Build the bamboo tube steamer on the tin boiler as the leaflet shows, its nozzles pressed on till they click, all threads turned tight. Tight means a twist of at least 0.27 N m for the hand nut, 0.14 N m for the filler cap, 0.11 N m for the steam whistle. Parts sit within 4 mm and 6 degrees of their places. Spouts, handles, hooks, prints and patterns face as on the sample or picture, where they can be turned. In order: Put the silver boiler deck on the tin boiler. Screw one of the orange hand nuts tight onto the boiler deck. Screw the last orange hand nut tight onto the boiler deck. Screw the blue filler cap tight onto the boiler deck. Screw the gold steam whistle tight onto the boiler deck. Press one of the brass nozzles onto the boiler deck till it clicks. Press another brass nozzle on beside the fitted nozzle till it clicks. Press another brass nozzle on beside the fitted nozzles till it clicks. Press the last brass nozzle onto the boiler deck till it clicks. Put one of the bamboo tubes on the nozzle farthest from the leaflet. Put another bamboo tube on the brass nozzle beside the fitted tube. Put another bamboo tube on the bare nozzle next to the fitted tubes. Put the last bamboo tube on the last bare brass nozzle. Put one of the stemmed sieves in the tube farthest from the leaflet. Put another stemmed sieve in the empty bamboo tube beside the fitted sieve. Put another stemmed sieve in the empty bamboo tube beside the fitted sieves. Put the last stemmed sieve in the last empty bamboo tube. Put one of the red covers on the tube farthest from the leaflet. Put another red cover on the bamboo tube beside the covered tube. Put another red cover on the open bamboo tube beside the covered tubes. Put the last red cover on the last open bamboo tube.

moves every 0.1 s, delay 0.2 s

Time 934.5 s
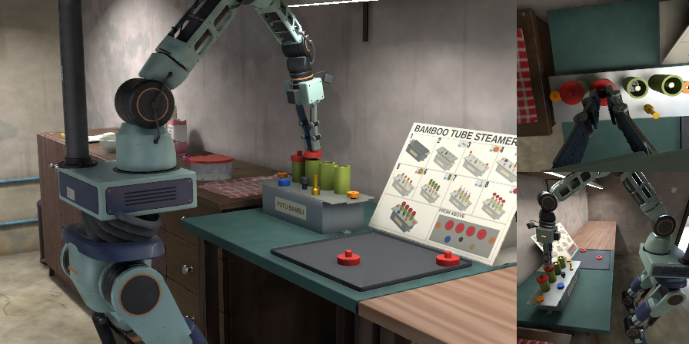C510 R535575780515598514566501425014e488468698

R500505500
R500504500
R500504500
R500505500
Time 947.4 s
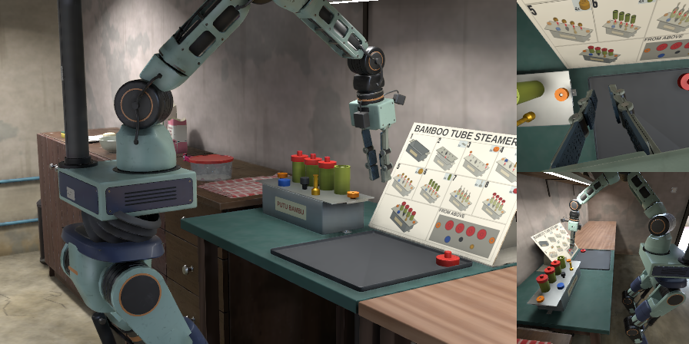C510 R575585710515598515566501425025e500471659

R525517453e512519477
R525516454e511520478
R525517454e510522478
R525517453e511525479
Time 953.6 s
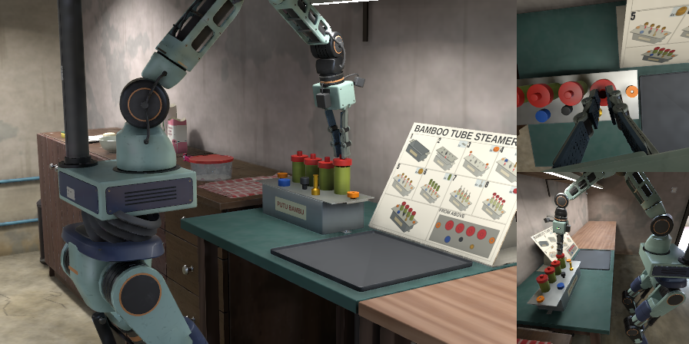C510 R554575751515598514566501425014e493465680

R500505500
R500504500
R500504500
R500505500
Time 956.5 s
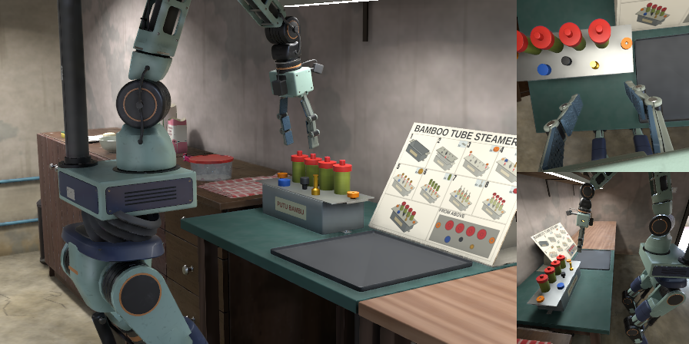C510 R526565734515598514566501425080e463448671

hold
hold
hold
hold
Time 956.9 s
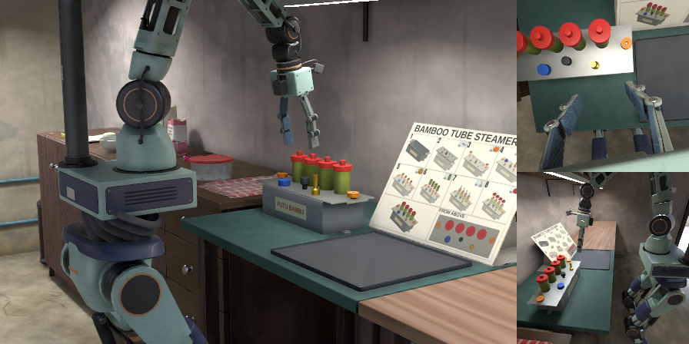C510 R526565734515598514566501425080e463448671

hold
hold
hold
hold
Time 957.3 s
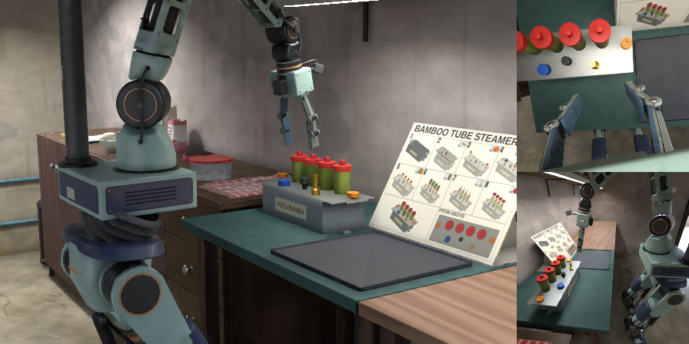C510 R526565734515598514566501425080e463448671

done
